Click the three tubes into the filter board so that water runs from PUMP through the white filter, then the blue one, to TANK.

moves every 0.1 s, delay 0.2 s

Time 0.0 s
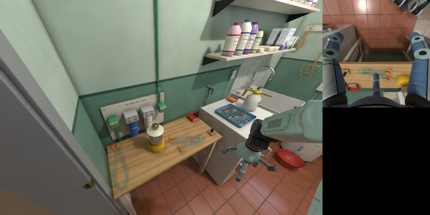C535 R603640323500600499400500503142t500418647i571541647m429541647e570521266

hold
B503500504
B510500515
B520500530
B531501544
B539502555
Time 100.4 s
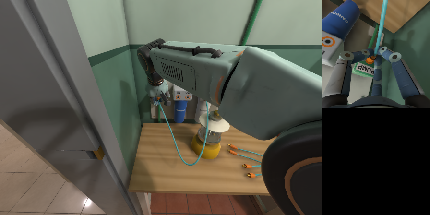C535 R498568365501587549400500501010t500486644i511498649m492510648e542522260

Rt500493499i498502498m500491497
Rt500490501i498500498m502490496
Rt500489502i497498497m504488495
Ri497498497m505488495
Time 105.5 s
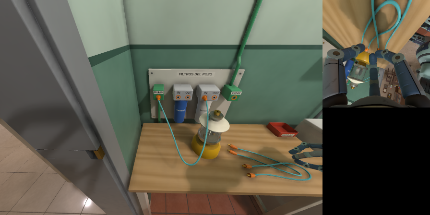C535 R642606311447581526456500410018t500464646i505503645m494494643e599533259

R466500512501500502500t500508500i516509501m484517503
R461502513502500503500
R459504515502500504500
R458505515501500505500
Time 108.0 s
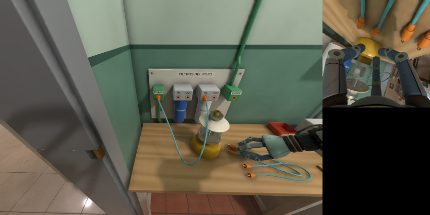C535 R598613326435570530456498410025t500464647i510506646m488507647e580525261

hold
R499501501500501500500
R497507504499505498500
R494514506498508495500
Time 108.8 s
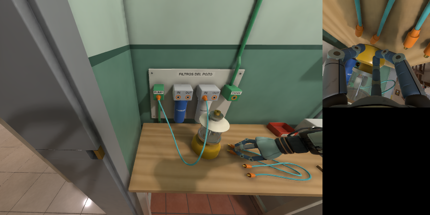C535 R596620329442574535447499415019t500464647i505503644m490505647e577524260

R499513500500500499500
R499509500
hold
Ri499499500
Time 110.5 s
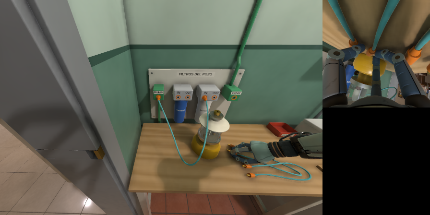C535 R595627330443575535445497416019t500464647i505502645m490505647e579527263

R500500500
hold
hold
R500502500499500500500
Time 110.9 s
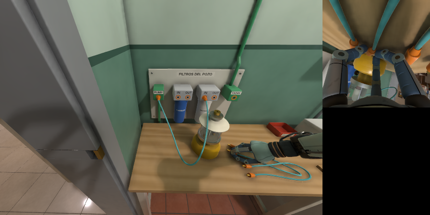C535 R595627330444575535445497416015t500470648i505502645m490505647e579526263

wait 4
Rt500491499
Rt500492499
Rt500492499
Rt500489500
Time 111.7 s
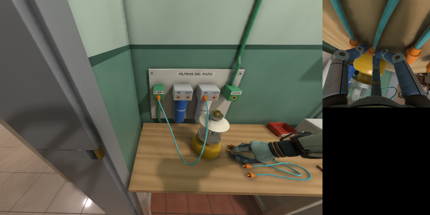C535 R595627330444575535445497416016t500469649i505502645m490505647e579526263

R500501501t500488501
Rt500489502
Rt500495502
Rt500502503
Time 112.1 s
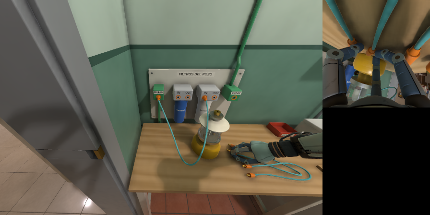C535 R595627330444575534445497416022t500459647i505502645m490505647e579526263

Rt500505502
Rt500508501
Rt500512499
Rt500514497
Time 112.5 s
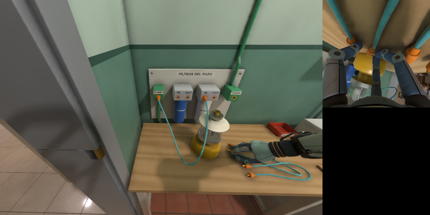C535 R596626330444575535445498417023t500458650i505502645m490505647e579526263

Rt500509497
R499502499500500500500t500501497
R499501499502500499500t500494498
Rt500491499
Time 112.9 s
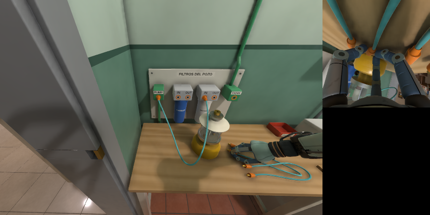C535 R596627330444575535445498416015t500470648i505502645m490505647e579526263

Rt500491501
Rt500496502
Rt500500502
Rt500512499
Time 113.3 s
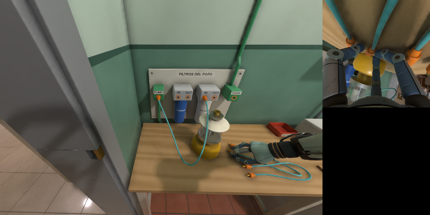C535 R595627330445575536445500416021t500461647i505502645m490505647e578526263

Rt500506502
Rt500515497
Rt500516495
Rt500517493
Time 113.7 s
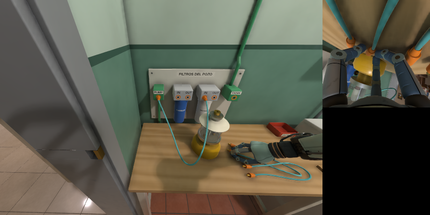C535 R595627330445575536445500416017t500468648i505502645m490505647e578526263

Ri498499499
Rt500510496i498495497
Ri497491496
Ri495488495m502498500
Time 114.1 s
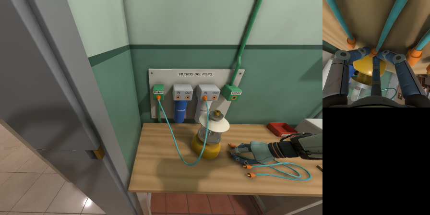C535 R595627330445575536445500416012t500478645i505506645m490506647e578526263

Ri495488495m503497500
Ri495488494m504496499
hold
hold
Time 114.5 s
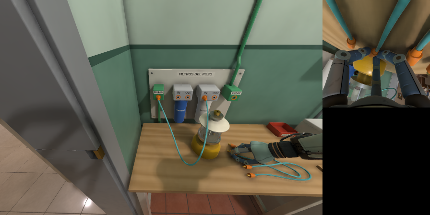C535 R595627330444575536445499416011t500478645i505506645m491506647e578526263

R501492502502498502500
R503484506503497504500
R505480514504496507500
R506480522505494509500
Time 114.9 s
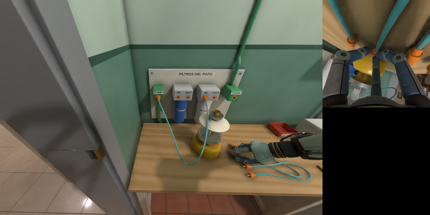C535 R595626330443574536446500416010t500477646i505505645m491505647e579526263

R508486530505494508500
R508494535504495507500
R507499536503496505500
R507502534502497503500
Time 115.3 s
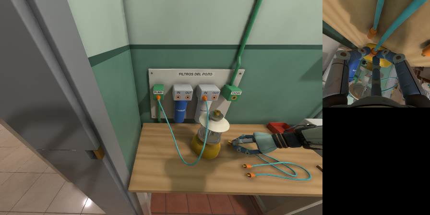C535 R598618339433565536453500412010t500477646i505505645m491505647e584531268

R505502530502498502500
R504501526
R504500521501500501500
R503499515
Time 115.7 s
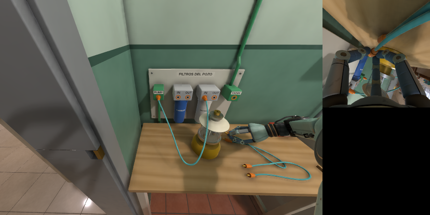C535 R600618353428560534458500409010t500477646i505505645m491505647e591542276

R501499508
hold
hold
hold
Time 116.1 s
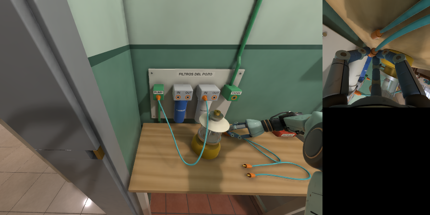C535 R601617360427559534458500409010t500477646i505505645m491505647e593546280

R501500500
hold
R500494499501500499500
R500481498502500498500
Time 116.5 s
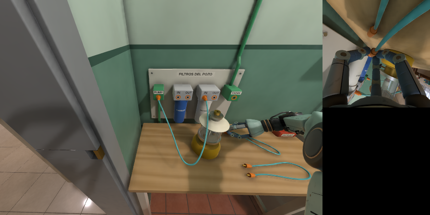C535 R602617360427559534458500409010t500477646i505505645m491505647e593546280

R499468495505503497500
R498462491509508498500
R497464488512513499500
R498468488514517500500
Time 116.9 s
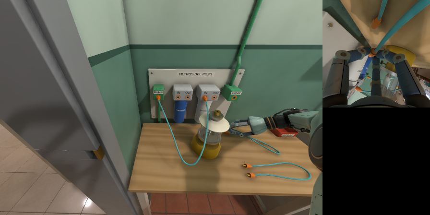C535 R602610359429560538456505410010t500477646i505505645m491505647e591541276

R497473489515519500500
R497475489514521498500
R497478489513521496500
R496479489512521495500
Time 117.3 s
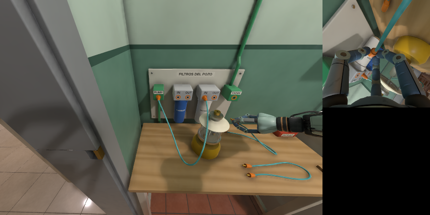C535 R601595355442550565436522426010t500477646i505505645m491505647e579526262

R496480490512521494500
R496481491511521493500
R496482492509521493500
R494482492507522493500
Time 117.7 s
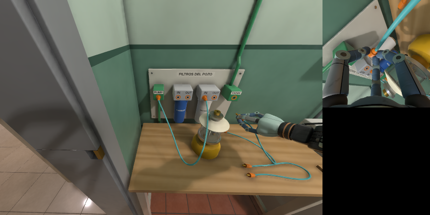C535 R600586351470538588419539455010t500477646i505505645m491505647e563516248

R494483493505522494500
R495485494503521496500
R496487496500520499500
R496489498497517503500
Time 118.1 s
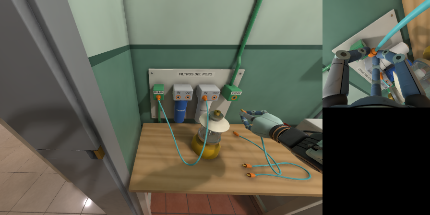C535 R599578348503529596415550487010t500477646i505505645m491504647e550512233

R495492500494515506500
R495494502492513509500
R493497504491509511500
R494499504492506510500
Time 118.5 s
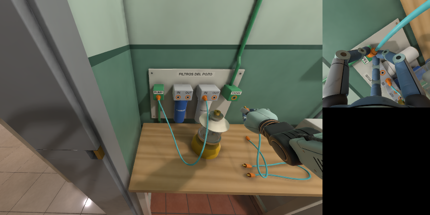C535 R598574347527533590413548508010t500477646i505505645m491504647e547511221

R499499502496503506500
hold
hold
hold
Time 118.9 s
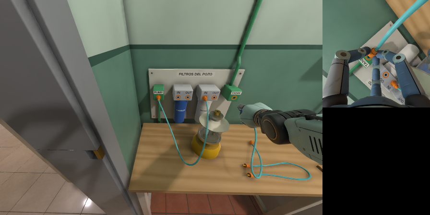C535 R596573348531546583408538513010t500477646i505505645m491504647e549511220

R500500500
hold
R500500501499500500500
R500499503498502502500
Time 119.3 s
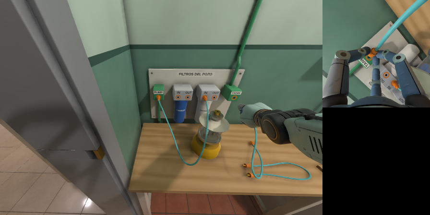C535 R596573348531546583408537513010t500477646i505505645m491504647e549511220

R496499506496503505500
R493500507494503506500
R492500508493502506500
R495500507494501506500m500501499
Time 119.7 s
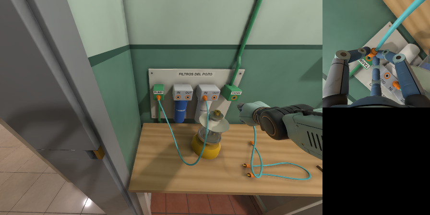C535 R595573349531550581407535514010t500477646i505505645m491504647e549511221

R496500506495500507500m499502499
R496500505496499507500m499502499
R496500505496498507500
R497500504497498507500m501500500
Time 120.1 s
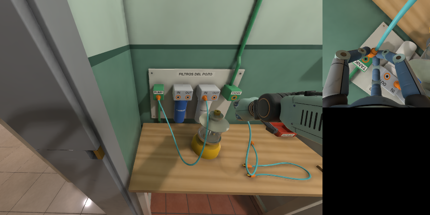C535 R593573352527560576405527513011t500477646i505505645m491505647e551511225

R497500505497497508500i496489495m502499500
R496500505498496508500
R497500505499496509500
R497500504500496508500
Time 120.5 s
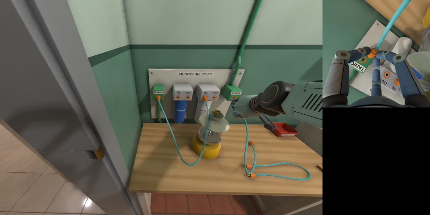C535 R591574354518566573402516509011t500477646i504505644m490506647e551512228

R497500503501496507500
R498501503501497506500
R499500502501497505500
hold
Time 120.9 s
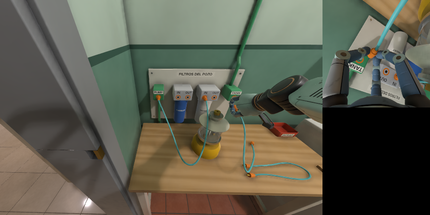C535 R589574356505567574400505503011t500477646i504505644m490506647e552512231

hold
R500500500
hold
hold
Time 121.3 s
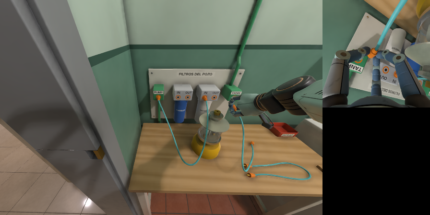C535 R588574356500567574400500500011t500477646i504505644m490506647e552512233

R495497501
R490493503
R485491504
R483492504
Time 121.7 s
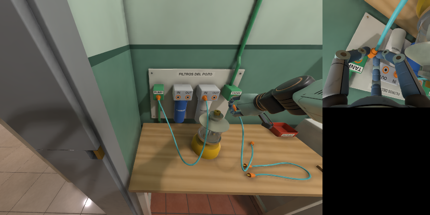C535 R587573356500567574400500500011t500477646i504505644m490506647e552512232

R482492504
R482492504
R481494505498501501500
R481496505495502501500
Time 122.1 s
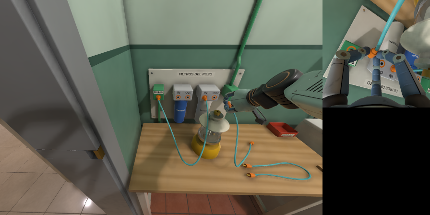C535 R581570358500567574400500500011t500477646i504505644m490506647e552512231

R482497506494502501500
R483499506493502501500
R487501505493502501500
R491502504495502500500m502498499
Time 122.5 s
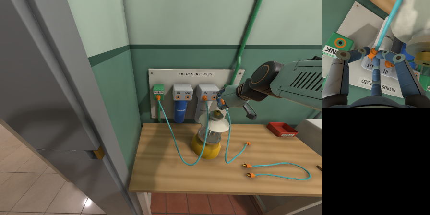C535 R573568360502571570400499503011t500477646i504505644m490506647e554512232

R495502503497501500500
Rm501499500
Rm502498499
Rm503497499
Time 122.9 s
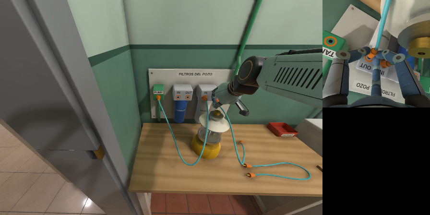C535 R568569362503576565400499506011t500477646i504505644m490506647e555513235

Rm504496498
hold
hold
R500499501500501500500
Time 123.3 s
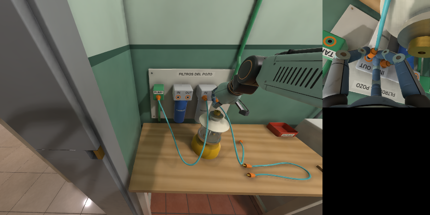C535 R568569362503576564400499506011t500477646i505504644m491505647e555513236

R499499503
R499499503500501500500
R500500503
R500500503
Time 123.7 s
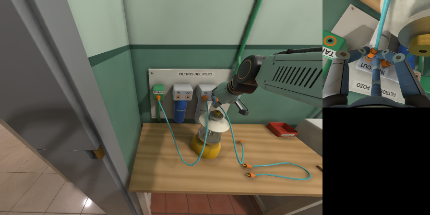C535 R568568362504576565400499506011t500477646i505504644m491505647e555513236

R499501503
R499500503
R500499503
hold
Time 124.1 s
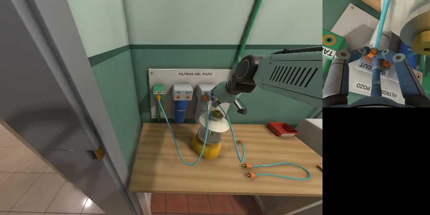C535 R568568364504576564400499507011t500477646i505504644m491505647e555513237

R501498501
R500497501
R500498501
R500498501
